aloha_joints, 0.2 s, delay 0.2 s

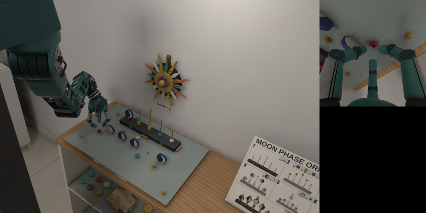R joints -33 28 59 -38 -102 -72, 474 175 80, 0 -1 -100, -19 98 -1, 29, tips 0 -23 153, 20 11 152, -20 11 152. Torso joints 824. Base. Camera -302 -552 952, 72 37 -58, 50 -86 8
[-0.573, 0.496, 1.037, -0.663, -1.785, -1.252, 0.20, 0.000, -0.023, 0.153, 0.020, 0.011, 0.152, -0.020, 0.011, 0.152, 0.824, 0.000, 0.000, 0.000]

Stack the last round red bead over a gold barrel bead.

[-0.575, 0.495, 1.010, -0.648, -1.765, -1.227, 0.20, 0.000, -0.023, 0.153, 0.020, 0.012, 0.152, -0.020, 0.011, 0.153, 0.824, 0.000, 0.000, 0.000]
